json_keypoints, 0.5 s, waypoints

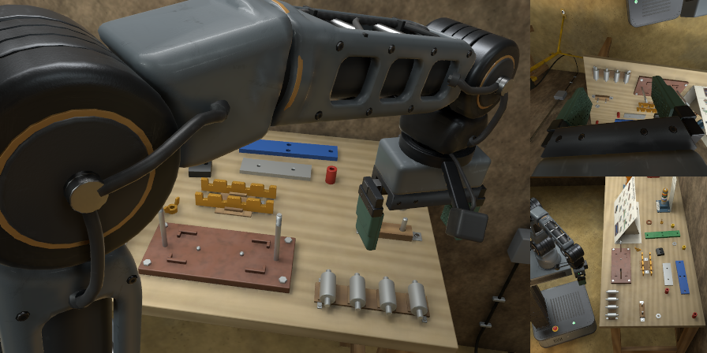R 218 -336 1171, 0 0 -100, 0 100 0, 94. Base. Camera -127 -94 1522, 78 -17 -60, -18 -98 3
{"arm": {"points": [217.7, -335.9, 1290.6, 217.8, -392.9, 1170.6, 217.8, -278.9, 1170.5]}, "base": [0.0, 0.0, 0.000]}

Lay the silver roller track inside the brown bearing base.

{"arm": {"points": [218.6, -336.6, 1290.5, 218.5, -393.6, 1170.5, 218.6, -279.6, 1170.5]}, "base": [72.5, -6.9, -0.195]}
